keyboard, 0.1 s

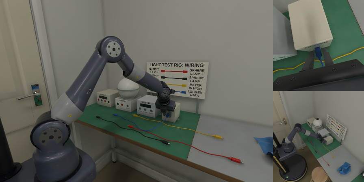R 194 352 766, 27 86 44, 85 0 -52, 29. Base. Camera 412, 0 24 97, 100 2 0

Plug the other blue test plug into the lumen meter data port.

> a2 r5 s4
